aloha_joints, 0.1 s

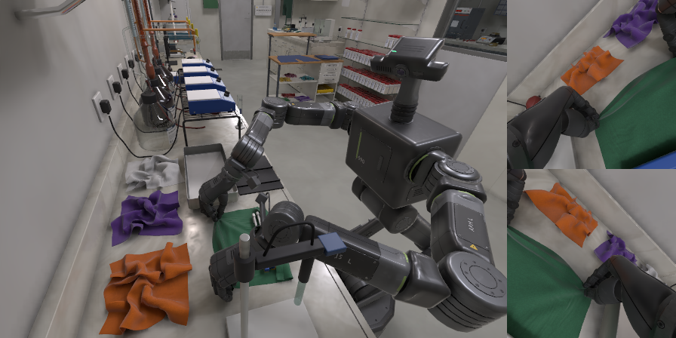R joints 104 6 -93 68 -115 71 -118, 638 42 16, 0 0 -100, 100 9 0, 0, tips 14 38 126, 22 50 126, 4 51 126, -13 47 122, -28 49 109. L joints 96 47 -81 86 67 -66 37, 638 254 16, 2 -1 -100, -100 8 -2, 0, tips 15 -37 125, 21 -50 126, 4 -48 126, -13 -48 122, -28 -49 109. Torso joints 207. Base. Camera 675 561 547, -23 -79 -57, -96 26 2
[1.681, 0.825, -1.422, 1.506, 1.166, -1.154, 0.653, 0.00, 0.015, -0.037, 0.125, 0.021, -0.050, 0.126, 0.004, -0.048, 0.126, -0.013, -0.048, 0.122, -0.028, -0.049, 0.109, 1.814, 0.112, -1.623, 1.189, -2.009, 1.234, -2.065, 0.00, 0.014, 0.038, 0.126, 0.022, 0.050, 0.126, 0.004, 0.051, 0.126, -0.013, 0.047, 0.122, -0.028, 0.049, 0.109, 0.207, 0.000, 0.000, 0.000]

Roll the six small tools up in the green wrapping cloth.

[1.678, 0.825, -1.424, 1.506, 1.165, -1.152, 0.654, 0.00, 0.016, -0.052, 0.120, 0.020, -0.042, 0.123, 0.004, -0.044, 0.124, -0.013, -0.047, 0.122, -0.028, -0.049, 0.109, 1.811, 0.113, -1.626, 1.190, -2.012, 1.232, -2.064, 0.00, 0.016, 0.054, 0.121, 0.020, 0.041, 0.122, 0.004, 0.048, 0.124, -0.013, 0.047, 0.122, -0.028, 0.049, 0.109, 0.207, 0.000, 0.000, 0.000]
